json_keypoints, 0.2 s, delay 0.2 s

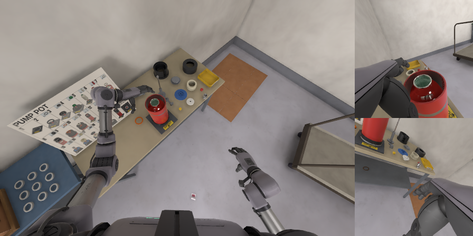R 230 -339 172, 0 0 -100, 99 15 0, 96, tips 15 -12 123, 26 105 124, 5 106 125, -16 106 122, -40 102 103. L 536 207 296, -14 -38 -91, -74 66 -16, 96, tips 15 38 107, 29 -132 104, 5 -133 106, -19 -133 102, -45 -125 81. Base. Camera 215 1 924, 35 1 -94, 2 -100 0
{"right": {"points": [229.6, -339.1, 292.4, 172.4, -347.9, 172.3, 287.1, -330.2, 172.4], "thumb": [15.0, -12.1, 123.1], "index": [25.9, 105.4, 124.4], "middle": [5.0, 106.3, 125.3], "ring": [-16.1, 106.2, 121.7], "little": [-39.7, 102.0, 103.2]}, "left": {"points": [553.0, 252.5, 405.3, 493.5, 244.8, 286.3, 579.0, 168.6, 305.0], "thumb": [15.1, 37.6, 106.7], "index": [29.0, -131.9, 104.5], "middle": [5.0, -133.2, 105.6], "ring": [-19.0, -133.3, 101.5], "little": [-45.0, -125.3, 81.3]}, "base": [0.0, 0.0, 0.000]}

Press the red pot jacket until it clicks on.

{"right": {"points": [229.7, -339.7, 292.6, 172.5, -348.4, 172.5, 287.2, -330.7, 172.7]}, "left": {"points": [554.1, 164.0, 417.7, 514.6, 211.8, 299.8, 577.2, 114.2, 296.3], "thumb": [15.0, 37.7, 106.7], "index": [29.4, -131.9, 104.4], "middle": [5.0, -132.6, 105.1], "ring": [-19.2, -133.3, 101.5], "little": [-44.8, -124.7, 82.0]}, "base": [0.2, -0.1, 0.000]}
